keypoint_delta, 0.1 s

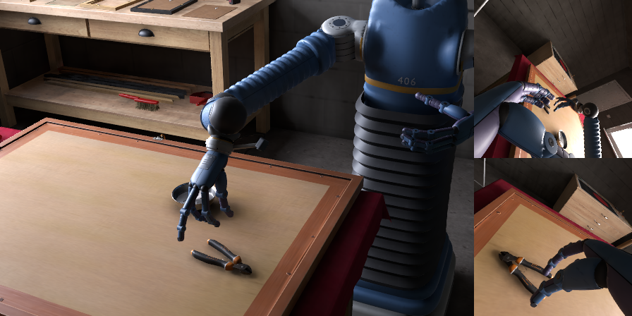R -68 773 1192, 14 99 -6, -68 5 -73, 81, tips 17 11 144, 23 60 142, 5 154 132, -10 61 138. L 385 576 1292, -92 -12 38, 40 -30 87, 116, tips 15 27 139, 23 -111 142, 6 -111 142, -11 -111 137. Camera 894, -2 46 89, 100 4 0

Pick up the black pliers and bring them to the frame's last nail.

R503522493498500496503500503t500500500i500500500m500500500r500500500 L500500500
